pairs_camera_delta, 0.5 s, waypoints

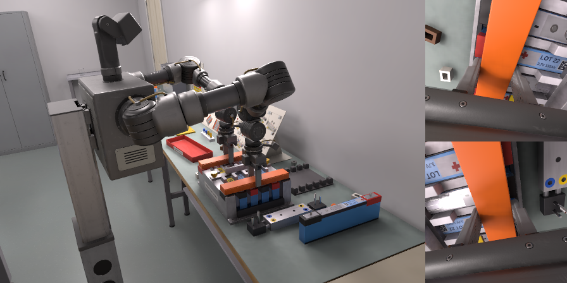R 163 150 1286, 8 93 36, 37 31 -88, 46. L 72 74 1506, 7 93 36, 37 31 -88, 46. Base. Camera 726, -8 -93 -36

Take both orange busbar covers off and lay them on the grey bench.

R: position x=-2 y=-20 z=-8 grip=-15 | L: position x=-3 y=-21 z=-8 rotation rx=+0.1 ry=+0.0 rz=+0.0 grip=-15 | base forward=+0 left=+0 turn_left=+0.0
